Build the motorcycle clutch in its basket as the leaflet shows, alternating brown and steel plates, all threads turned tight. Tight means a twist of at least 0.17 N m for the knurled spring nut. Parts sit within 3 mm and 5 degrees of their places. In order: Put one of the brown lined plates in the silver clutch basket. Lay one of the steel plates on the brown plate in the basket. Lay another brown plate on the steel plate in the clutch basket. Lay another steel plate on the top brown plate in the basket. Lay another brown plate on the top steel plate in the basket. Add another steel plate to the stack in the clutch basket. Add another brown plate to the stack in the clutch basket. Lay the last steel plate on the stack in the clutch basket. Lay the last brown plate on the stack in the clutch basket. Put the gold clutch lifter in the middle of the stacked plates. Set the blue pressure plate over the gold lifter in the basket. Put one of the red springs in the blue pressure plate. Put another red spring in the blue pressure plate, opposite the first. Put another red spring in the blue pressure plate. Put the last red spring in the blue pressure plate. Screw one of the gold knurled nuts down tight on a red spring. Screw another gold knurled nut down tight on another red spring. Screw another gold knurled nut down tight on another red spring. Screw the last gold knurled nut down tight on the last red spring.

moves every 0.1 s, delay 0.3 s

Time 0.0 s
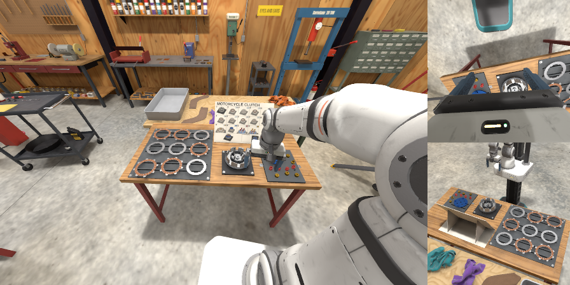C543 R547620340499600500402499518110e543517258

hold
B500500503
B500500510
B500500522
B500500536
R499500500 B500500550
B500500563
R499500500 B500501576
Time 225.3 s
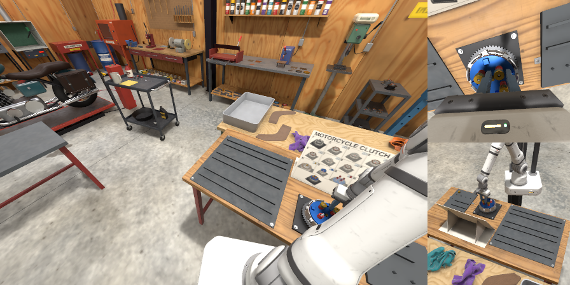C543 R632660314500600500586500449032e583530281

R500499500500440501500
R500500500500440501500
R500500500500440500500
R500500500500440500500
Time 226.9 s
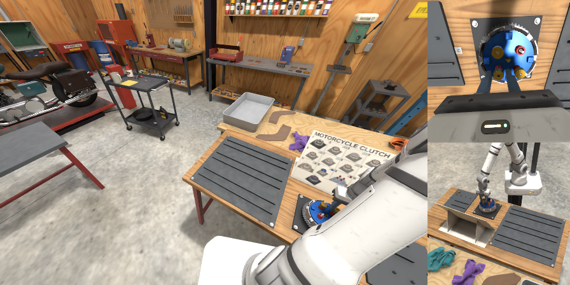C543 R632660314500600500405500530032e583530281

R500500500500440500500
R500500500499440500500
R500499500499440500500
R500499500500444501469
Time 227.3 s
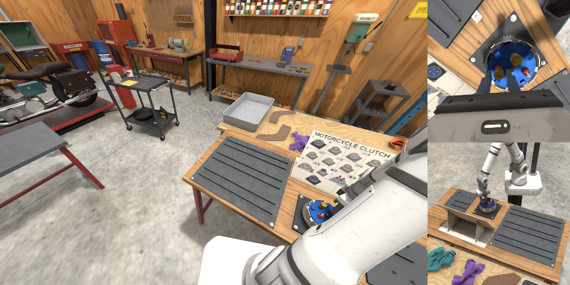C543 R632660314500600500422500437032e583530281

R500500500500464501500
R500500499500486500500
R500500500
hold
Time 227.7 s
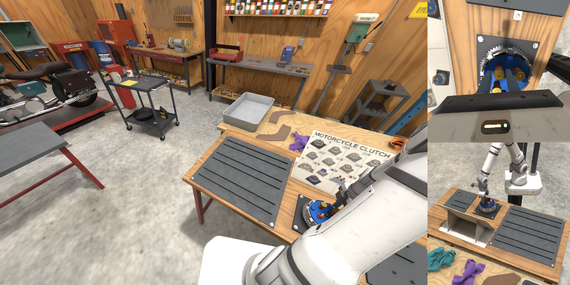C543 R632660314500600499475499403023e583530282

hold
R500500500500524500500
R500500500500548500500
R500500500500559499500
R500500500500560499500
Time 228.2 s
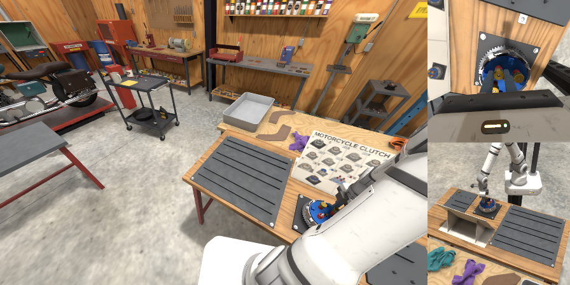C543 R632660313500600500473500404023e583530281

R500500500500560499500
R500500500500560499500
R500500500500560499500
R500500500500561499500
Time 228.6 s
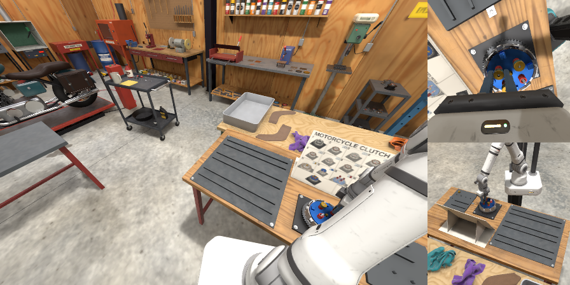C543 R632660313500600499410500457023e583530281

R500500500501561499500
R500500500500560499500
R500500500500560500500
R500500500500560500500
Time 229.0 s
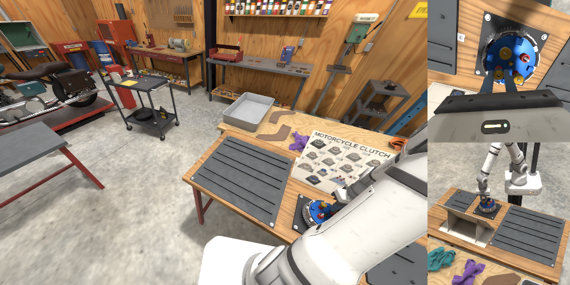C543 R632660313500600500414500551023e583530281

R500500500500560499500
R500500500500560499500
R500500500500560500500
R500500500500561500500
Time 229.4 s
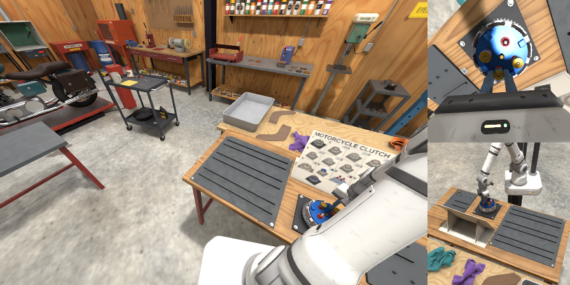C543 R632660313500600500473500596023e583530281

R500500500500561500500
R500500500500560499500
R500501500500560499500
R500501500500560499500
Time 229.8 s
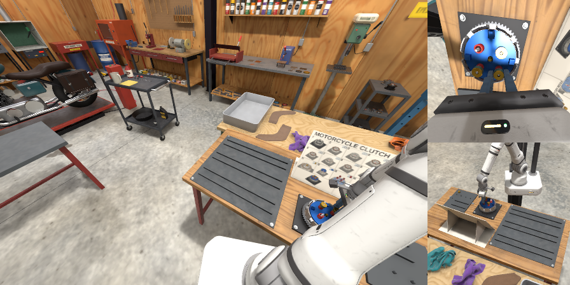C543 R632660314500600500565500576023e583530281

R500501500500560499500
R500501500500560499500
R500501500500560499500
R500501500500557499510
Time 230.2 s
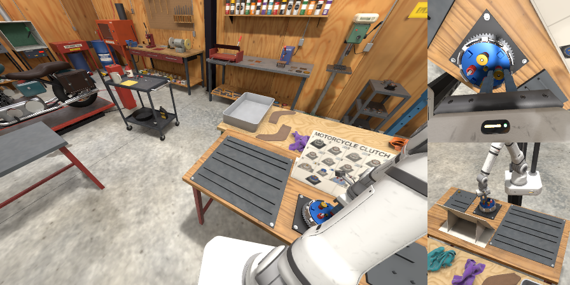C543 R632660314500600500600500510023e583530281

R500500500500536499509
R500500500500514500500
hold
R500500500500496500500
